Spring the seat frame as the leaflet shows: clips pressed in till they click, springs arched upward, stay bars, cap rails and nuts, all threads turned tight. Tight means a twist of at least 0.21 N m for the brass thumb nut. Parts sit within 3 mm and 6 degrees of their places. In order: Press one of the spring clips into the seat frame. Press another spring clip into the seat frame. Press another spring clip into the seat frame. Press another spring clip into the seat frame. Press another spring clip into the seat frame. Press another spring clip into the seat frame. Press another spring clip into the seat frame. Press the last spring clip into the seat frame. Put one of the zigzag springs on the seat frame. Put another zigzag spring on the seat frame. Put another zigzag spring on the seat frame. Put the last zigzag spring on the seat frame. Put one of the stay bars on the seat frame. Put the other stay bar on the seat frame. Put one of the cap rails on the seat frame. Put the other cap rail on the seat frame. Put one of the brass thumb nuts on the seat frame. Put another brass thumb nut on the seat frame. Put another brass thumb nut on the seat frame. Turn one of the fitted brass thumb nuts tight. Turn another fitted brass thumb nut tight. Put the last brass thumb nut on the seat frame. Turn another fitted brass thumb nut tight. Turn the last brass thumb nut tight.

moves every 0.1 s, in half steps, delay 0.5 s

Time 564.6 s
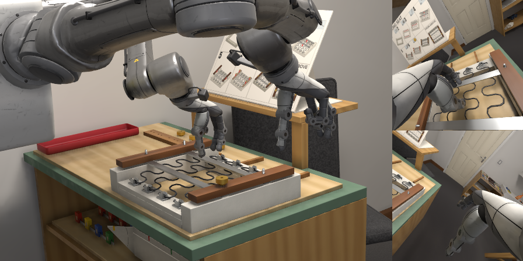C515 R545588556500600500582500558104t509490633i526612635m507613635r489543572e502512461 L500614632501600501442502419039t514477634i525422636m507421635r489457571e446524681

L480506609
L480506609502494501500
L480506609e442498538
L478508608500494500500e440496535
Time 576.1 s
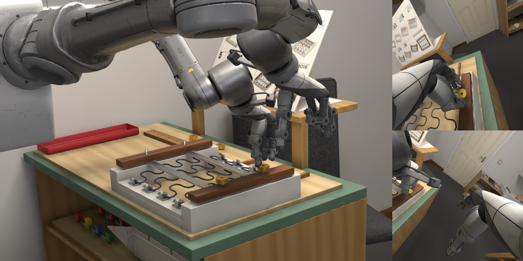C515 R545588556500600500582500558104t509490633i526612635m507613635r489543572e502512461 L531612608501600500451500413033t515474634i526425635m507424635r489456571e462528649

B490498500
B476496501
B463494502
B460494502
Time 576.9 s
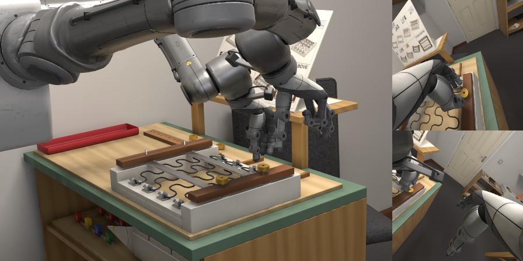C515 R541589553499600500581501558104t509490633i526612635m507613635r489543572e496511455 L527611605501600499451500413033t515473634i526425635m507424635r489456571e456526643

hold
hold
hold
hold
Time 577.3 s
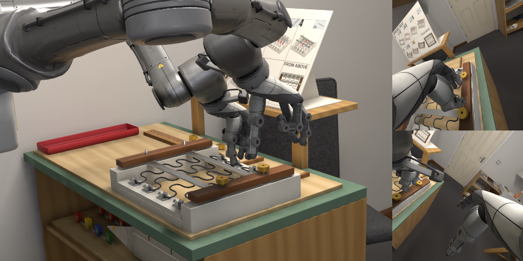C515 R531587542501600501581499558104t509490633i526612635m507613635r489543572e490512449 L516609594502600500451501413033t515473634i526425635m507424635r489456571e449527636

hold
hold
hold
hold
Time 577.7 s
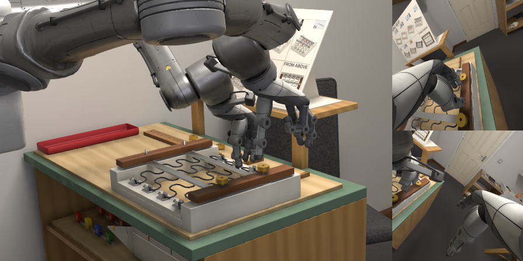C515 R533588545500600500581500558104t509490633i526612635m507613635r489543572e490511449 L519610596501600499451500413033t515473634i526425635m507424635r489456571e449527637

L494496523500502500500t499503500i500497500m499497500
L492496552500504500500
L491504583501504498500
L490510603501504498500e472494571
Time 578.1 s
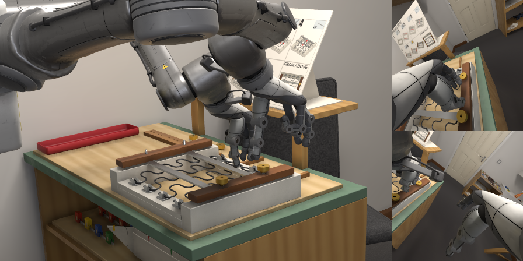C515 R533588544500600500581500558104t509490633i526612635m507613635r489543572e490512449 L518610596501600499451500413033t515473634i526425635m507424635r489456571e449527636

L490512611502504501500
L488512611502504501500
L488514609
L488514611500504500500e461506566
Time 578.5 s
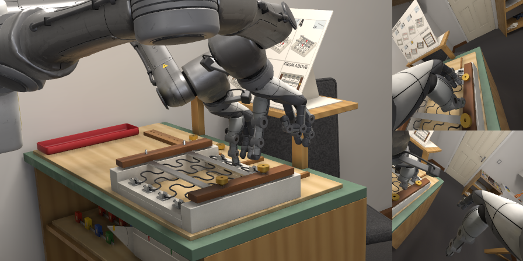C515 R532588544500600500581500558104t509490633i526612635m507613635r489543572e490512449 L518610603501600500450500414037t514476634i526422635m506422635r489456571e446526645

L489514613500504500500e460500560
L490514611501504498500e460502555
L488514611501504498500
L488514611502504501500
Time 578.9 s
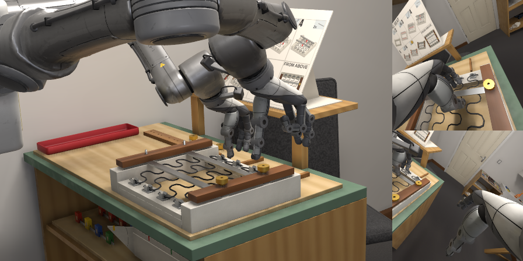C515 R533588544500600500581500558104t509490633i526612635m507613635r489543572e490512449 L516613626501600501447501415038t514476634i526422635m506422635r489456571e439526660

L488514611502504499500e463512542
L490514611501504498500e464512538
L488516611501504498500e463516537
L490514611502504499500e464516533
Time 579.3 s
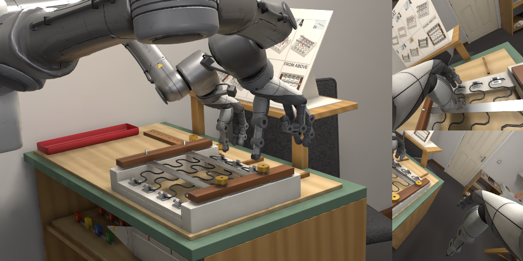C515 R532588544500600500581500558104t509490633i526612635m507613635r489543572e490512449 L514617650502600501445501417038t514476634i526422635m506422635r489456571e430526673

L488516611e470516527
L490514611501502498500e473522523
L490516611501504498500e478522519
L488520609
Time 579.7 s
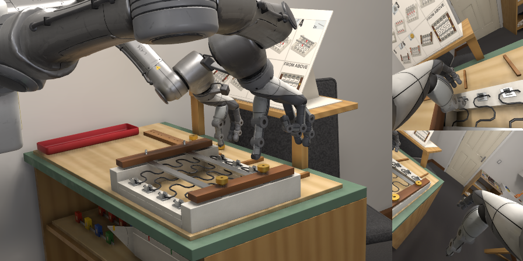C515 R533588544500600500581500558104t509490633i526612635m507613635r489543572e490512449 L512620673502600501442502418038t514476634i526422635m506422635r489456571e421528682

L489524607502504499500
L488530601502504499500
L490534578501504498500
L494534550501502498500
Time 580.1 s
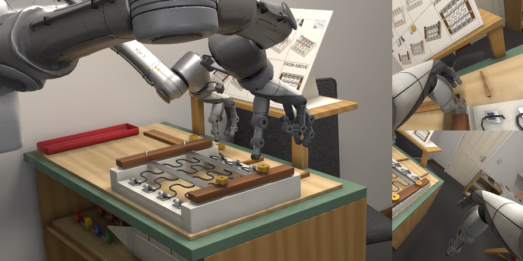C515 R533588544500600500581500558104t509490633i526612635m507613635r489543572e490511449 L511624697502600502440502420038t514476634i526422635m506422635r489456571e415532687

L497522524
hold
hold
hold
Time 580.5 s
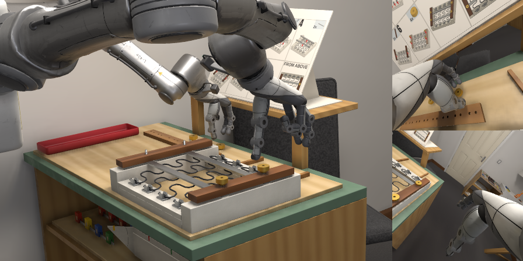C515 R533588544500600500581500558104t509490633i526612635m507613635r489543572e490511449 L509630719502600502438503422038t514476634i526422635m506422635r489456571e412539689

L496498499
hold
L496504499
L498514499e511512489
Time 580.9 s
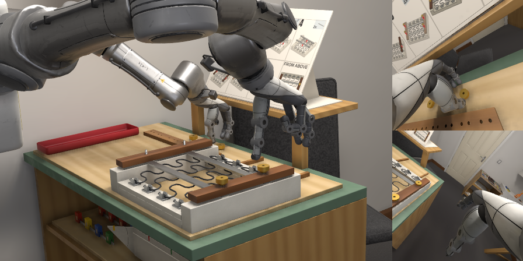C515 R533588544500600500581500558104t509490633i526612635m507613635r489543572e490511449 L508634724502600502437503422038t514476634i526422635m506422635r489456571e412542688

L499524498
L499526498
L497522497500502500500
hold
hold
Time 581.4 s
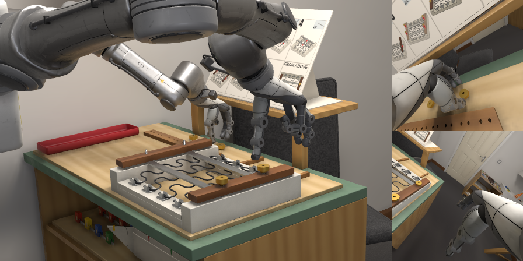C515 R533588544500600500581500558104t509490633i526612635m507613635r489543572e490511449 L508635723502600503437503422038t514476634i526422635m506422635r489456571e413543688

hold
Lt500497500i500503500m500503500
Lt501495500i500504500m500504500
Li500504500m500504500
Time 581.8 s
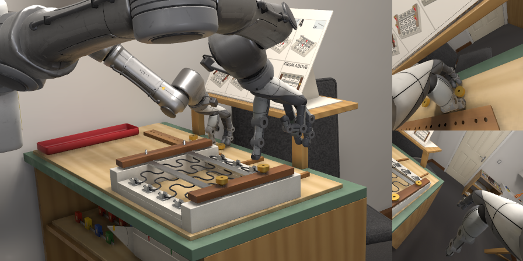C515 R533588544500600500581500558104t509490633i526612635m507613635r489543572e490511449 L509640723502600503437503423039t514477634i526422635m506422635r489456571e414546687

Li500504500m500504500
Lt501496500i500504500m500504500
Li500504500m500504500
Lt501496500i500505500m500504500
Lt501496500i500505500m501504500
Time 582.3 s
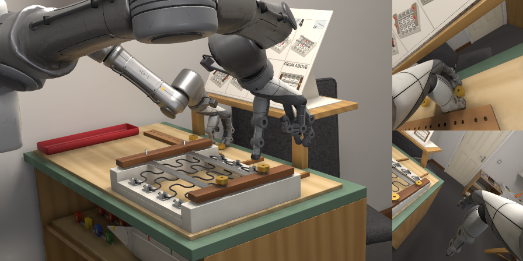C515 R532588544500600500581500558104t509490633i526612635m507613635r489543572e490511449 L509640723502600503437503423032t515473634i526426635m506425635r489456571e414546687

Lt501496500i500505500m501504500
Lt500498500i499500500m500505500
Lt500495499i499501499m500501499
Lt501490497i499504498m499503498r500500498
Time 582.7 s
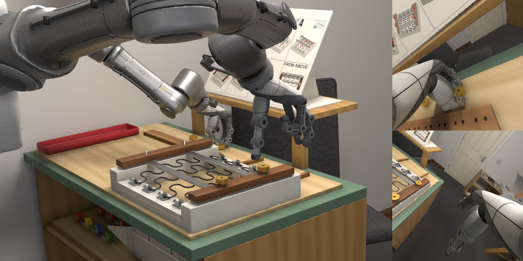C515 R533588544500600500581500558104t509490633i526612635m507613635r489543572e490512449 L509640723502600503437503423025t515471634i526430635m506430635r489456571e414546687

Lt501484496i499507498m500505497r500500497
Lt501485496r500500497
R496498505500496500500t501505501i500496501m500497500 L498490499t501486496i499507498m500506498r500500497
R498498514500490500500t501509501i500493501m500493500 L498472499t501486496r500500497
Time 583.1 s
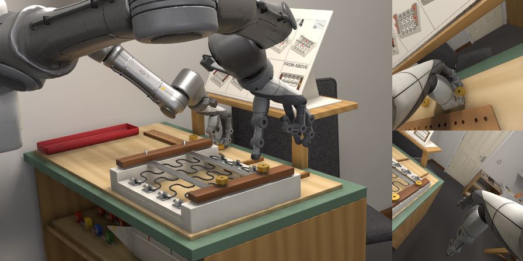C515 R533588544500600500581500558104t509490633i526612635m507613635r489543572e490511449 L509639723502600503437503423022t515471635i526432635m507433636r489456571e414546687

R496506536500484500500t502511500i500490500m500490500 L495462496500494500500t501486496r500500497
R494516565500480500500t502510500i500490500m500489500 L490468491500482500500t501487496r500500497
R494526588500478500500t502509500i500491499m500489500 L486474475500472500500t501487496r500499497
R496530596501480498500t502510500i500491500m500489500 L478472459500468500500t501487496r500499497e509472498
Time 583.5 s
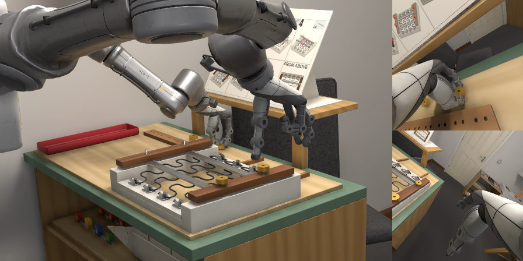C515 R532588545500600500581500559104t509491633i526611635m507612635r489543572e490512449 L509639723502600502437503423020t515469634i526433635m507432635r489456568e414546687

R494530594501484498500t502511500i500490500m500489500 L467466439500466500500t501487496r500499497e506458500
R492530593501488498500t502511500i500489500m500489500 L457458424500466500500t501487496r500499498
R491530593501488498500t502510500i500489500m500489500 L453456414499468502500t500487496
R492530593501488498500t502509500i500489500m500489500 L452456414499472502500t500487497r500498499
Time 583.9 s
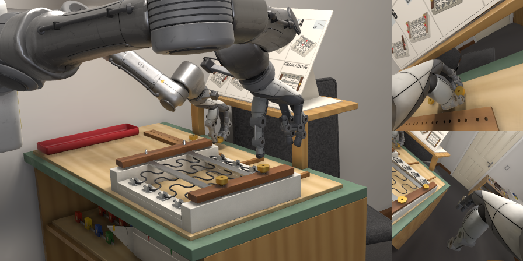C515 R532592557499600500572501569079t511504634i526598636m506599635r489543572e499519456 L507633721502600503446504416020t515468634i526433635m507432635r489456564e413541688

R495532592502488499500t500499500i500499500m500499500 L454458412499474502500t500487497e508460492
R495534592502486499500t500504499i500497499m500497499r500500499 L455458410497474503500t500487497
R495536590501482498500t500499500i500497500m500498500r500501500 L454460412497470503500t500486496
R494538590501480498500t501503500i500495500m500495500 L455462415499466504500t500486496
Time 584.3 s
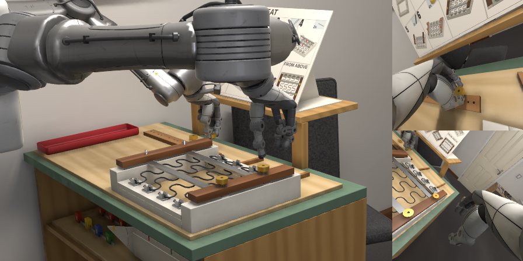C515 R531599577500600499564501577052t513517634i526585636m506585635r489543572e510531472 L500625706502600504468504405020t515468634i526433635m507432635r489455561e412532690

R493536575502480499500t500503500 L459470424499464502500t500486496e527484478
R495528548502482499500t501504500 L466478436499464502500t500486496e532490474
R498518522501486498500t500503500i500498500m500498500r500499499 L476490454499468504500t500487496
Rt500508499i499495499m500496499r500500497 L485500471499476504500t500487496
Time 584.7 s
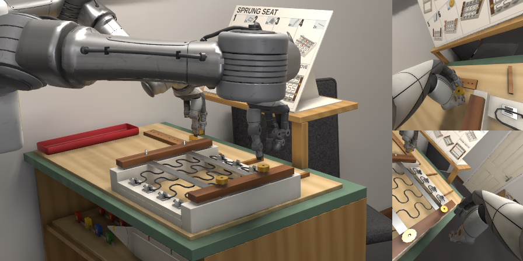C515 R531606596500600500555501583042t514521633i526580635m506580635r489543571e517541489 L491616688502600504487504401020t515469634i526433635m507432635r489453560e412524688

Rt500501500i499500500m501500500r500499500 L492506485498486501500t500487496
R498498499i500501500r500500501 L495516496t500487496
Rm500502501 L496516501500498500500t500487496
Lt500487497
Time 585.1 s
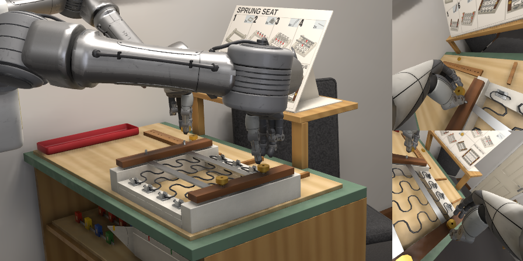C515 R530613608500600500544500590036t514524634i526576635m506577635r489544571e519547499 L484612675500600504512504401020t515468634i526433635m507432635r489453560e417521685

Lt500487497
Lt500487497
Lt500486496
Lt500486496
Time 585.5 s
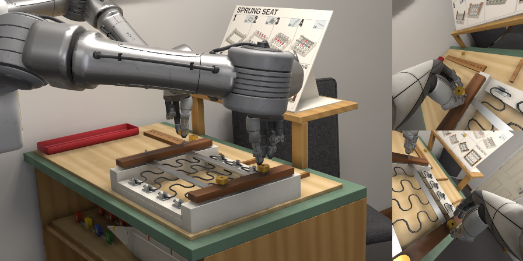C515 R531613608501600500544500590034t515526634i525576635m507576635r489543571e519547499 L483615673500600503518503402020t515468634i526433635m507432635r489453560e419524683

Lt500486496
R496498499 L498500499t500487496m500507497
Lt500487496
L497498497t500487496
R496496501 Lt500486497m499506498
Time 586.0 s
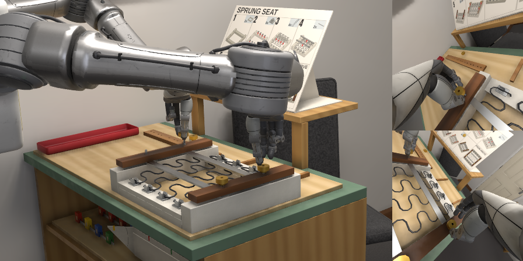C515 R531613608501600500544500590035t514525634i525576635m507577636r489543571e519547499 L483615673499600504518504402020t515468634i526433635m507432635r489453560e419524683

Lt500486497
L498498501t500486497
L499500504498500501500t500487496
L499502504t499487496
L499504504t499487496
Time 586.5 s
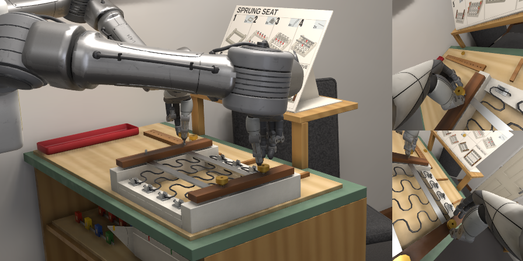C515 R530613608500600500544500590035t514525634i525576635m507577636r489543571e519547499 L483615673499600504518504402020t515469634i526433635m507433635r489453560e419524683

L498504501t499487496
L498506501t499487496
L496508499t499487496
L496506499t499487496
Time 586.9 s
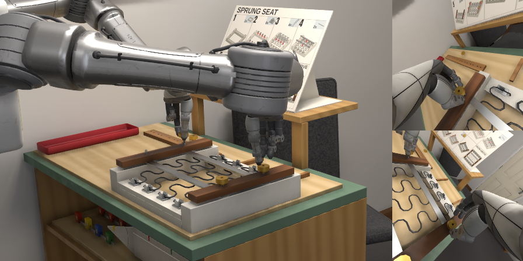C515 R530613608501600500544500590035t514525634i525576635m507577636r489543571e519547499 L484615673499600503518503402019t515468634i526433635m506433635r489453560e419524683

Lt499487496
Lt499487497
Lt499487497
R498500499 L498498501t499484496i499508498m500507497
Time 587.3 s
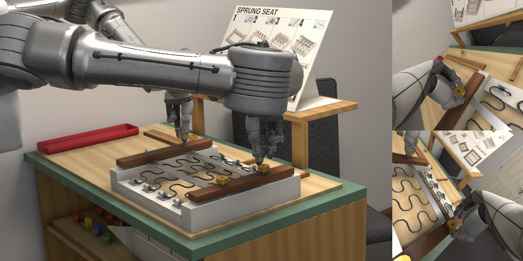C515 R530613608501600500544500590035t514525634i525576635m507577636r489543571e519547499 L484617673499600502518503402019t515469634i526433635m506433635r489453560e419526683

R500508500499500502500 L498502501496500499500t499481494i498509497m500508496
R501518498 L496506501494500498500t499481494
R500526500 L496506501t499481494i498510497m500509497
R498526499 Lt499481494
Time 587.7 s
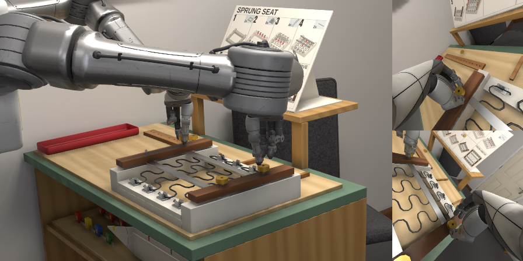C515 R530613608501600500544500590035t514525634i525576635m507577636r489543571e519547499 L484618673499600502518503402020t515469634i526433635m506433635r489453560e419526683

R496516499 Lt499481494
Lt499480494
Lt499480494m500507497
Rt500501500i500499500m500498499 Lt499480494
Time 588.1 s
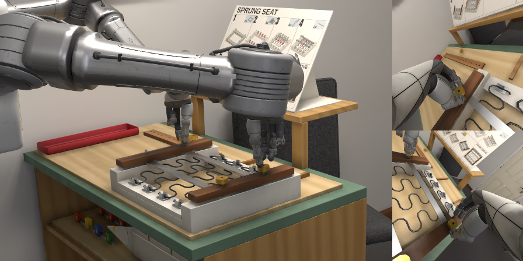C515 R531616607499600500544501590035t514525634i525576635m507577636r489543571e518549499 L484619673499600500518500402019t516468634i526433635m506434634r489453560e418527684

Rt501504500i500496500m500494499 Lt499480494
Rm500495500 Lt499480494
Ri500496500m500496500 Lt499480494
Rt500503500i500496500m500496500 Lt499480494
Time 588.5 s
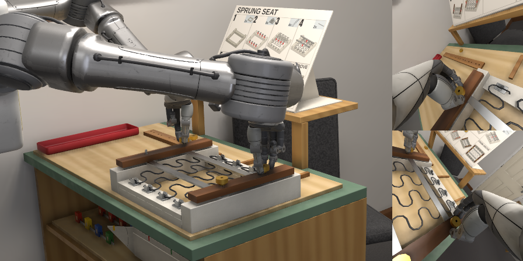C515 R531619607499600500544500590034t514525634i525576635m507576635r489543571e518550499 L484619673499600500518500402018t515468634i526433635m506434635r489453560e419527684

Ri500496500m500495500 Lt499480494
Rt500503500i500495500 Lt499480494
Rt500499500i500499500m501500500 Lt499480494
Rt500506499i499497499m500497498r500500499 Lt499480494
Rt501514496i499494498m500493497r500500497 Lt499480494
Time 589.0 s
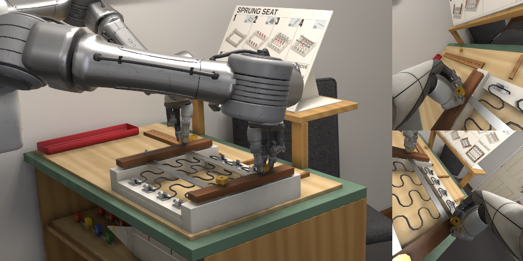C515 R531619607500600500544500590025t515529634i525571635m507570635r489543571e518550499 L484619673499600500518500402018t515468634i526433635m506434634r489453560e419527684

Rt502519494i499491497m499490496 Lt499480494
Rt501518494r500500497 Lt499480494
Rt501518495i499490497m499490496r500500497 Lt498480494
Rt501517495r500500497 Lt498480494
Rt501517495r500500497 Lt498480494
R496498501500506500500t501518495r500501497 L496498499498506499500t498480493
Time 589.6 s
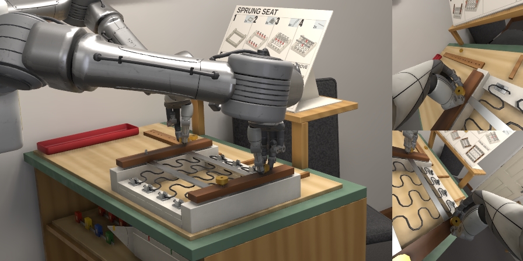C515 R531619607500600500544500590021t516532634i525569635m507568635r489544570e518550499 L484619673499600500518500402018t515468634i526434635m506434634r489453560e419527684

R496498501500542500500t501518495r500501497e500512516 L498498501499542498500t498480493e480488513
R496498499498580499500t501518495r500501497 L498498501501580498500t498480494i498510497
R496498501498604499500t501517495r500501497 L498498501500604500500t498480494
R498498501501612498500t501517495i497490497 L498498501498612499500t498480494e424484549
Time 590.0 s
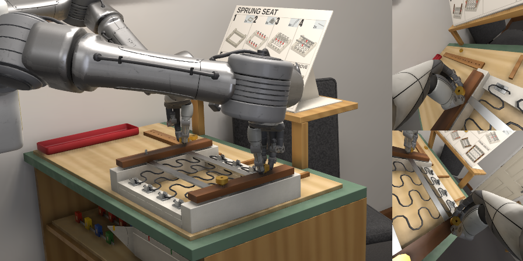C515 R531619607500600500544500590019t516532633i526568635m506568635r489544566e518550499 L484619673499600500518500402018t515468634i526434635m506434634r489453560e419527684

R498498501499616498500t501517495r500501499 L498498499498614499500t498480494
R498498501498616499500t501517495r500501499e495520613 L496498499498616499500t498480494e420486542
R498498501496616499500t501518494m501492497e497482622 L496498499498616499500t498481494
R496498499496616499500t501518494e495450627 L497498497496616499500t498481494
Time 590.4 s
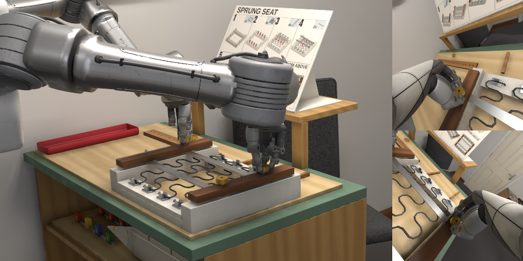C515 R531619607499600500574501567018t516533634i527568635m506567635r489545562e518553506 L484619673500600501480500402018t516468634i527433635m506434634r489453560e410523690

R497498497496616499500t501518494e489444620 L497498497496616499500t498481494i497511497
R499498498496616499500t501518494e482450609 L497498497497616497500t498481494
R499498496498616499500t501518494e477458595 L497498495499616498500t498481494
R499498496498614499500t501518494e474468584 L497498495498614499500t497482494
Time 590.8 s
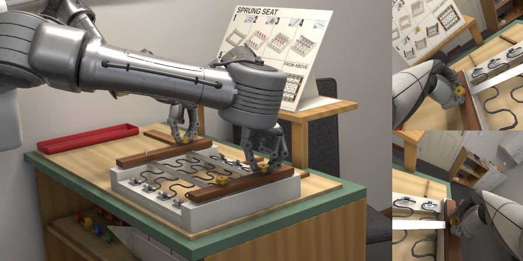C515 R531619607498600501600502491019t516532634i526568635m506567634r489546560e518555526 L484619673499600501414499448018t516468634i527433635m506434635r489453560e395519698

R499498496498614501500t501518494m499493497e474478572 L499496496500616500500t497482494e574514465
R497498495499614502500t501519494i498491497e476488558 L497496495500614500500t497482494e560562477
R497496497500616500500t501519494e481506536 L495498496501614502500t497480493e557592481
R497496497500614500500t501519494 L494498498501614502500t497480493e566602471
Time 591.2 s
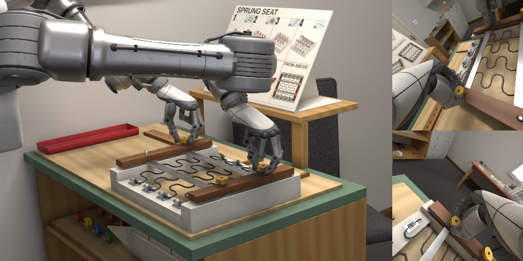C515 R530619607500600500560501420019t516532634i526568635m507567635r489546560e515545547 L484619673500600500404500529018t516467634i526433636m506433635r489453560e396511696

R497498495502614501500t501519494 L494498498501614502500t497480493e578598453
R497498495502614501500t501519494 L494498498501614502500t497481494i498511496
R497498495502614501500t501519494 L494498498501614502500t497481494
R497498495501614502500t501519494 L494498498501614502500t497481494e579552418
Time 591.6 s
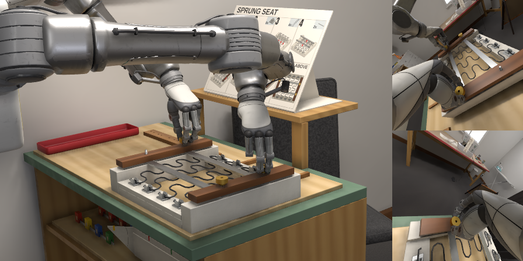C515 R530619608500600500480500402019t515532634i526567635m506566634r489546560e511541558 L484619673502600500458501591018t515468634i526434636m506434635r489453560e408519691

R497498497501616502500t501519494 L494498498501612502500t497481494
R495498496502616501500t501519494 L494498500502612501500t497481494
R495498496502616501500t501519494m501494498 L494498500502614501500t497481494i498510497
R497496497502612501500t500516495i498493498m501495498 L494498500502612501500t497483495i498508497m501506498
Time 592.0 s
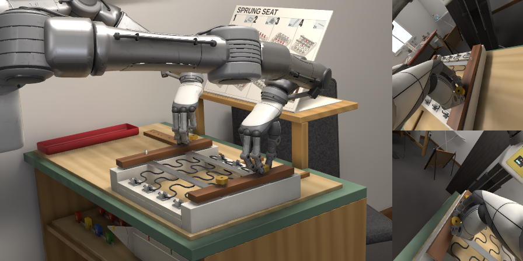C515 R531619608501600500414500448019t516532634i526567635m506566634r489546560e513549550 L484619673501600499539500592018t516468634i526434636m506433635r489453560e423533680

R496496499504578501500t500507498i499497499m500498499 L494498500502576501500t499493498i499503499m500502499
R494496498504534501500t500499500i500500499m499499500 L494498500502532501500t500499500i500499500m500499500
Ri500501500m499499500 L495498503t500500499
Rt500499500m500500499 Li500499500m500498500
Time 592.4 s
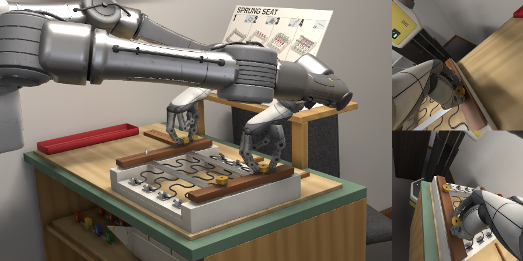C515 R531619608501600499404501529018t516532634i526567635m506566634r489546560e518553528 L484619673500600499594500534018t515468634i526434635m506434634r489453560e433533668

Rt500499500i500501500m500501499 Lt500499500i500499500m500499500
Rt500498500i500502500m500503500 Lt500501500i500497500m500498500
Rt500498500i500503500m500503500 Lt500503500i500496500m500496500
Ri500502500
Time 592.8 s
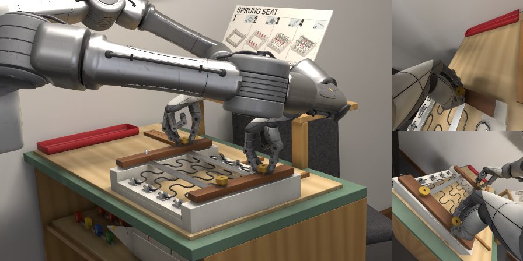C515 R531619608500600500427500568021t515531634i526568635m505567635r489546560e519553517 L483619673499600500599501489021t515471634i526433635m506433634r489453560e435528666

Rt500500499i500501500r500500501 Li500497500r500501501
R498498501500496500500t500500501i500502500m501502500r500498505 L496498499500498500500t500499500i500497500m500498500r500502505
R498498499500462500500t500500501m501502501r500497507 L496498499500466500500r500503507
R496496499500418500500m501502501r500497507 L496498499501424498500r500503507e492546512
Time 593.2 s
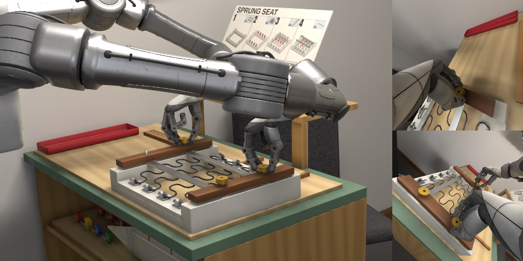C515 R531619608499600500427499568025t515529634i526570635m505569635r489546560e519553516 L484619673499600500599501489025t515472634i526431635m506431635r489453560e435528665

R495496503499394498500r500499506 L495498503499400498500r500501506
R495494505499386498500r500500504 L495498505498394499500
R494494500498384499500m500501500 L494498500498394499500r500500503
R494494498498384499500r500500502 L494496498500394500500
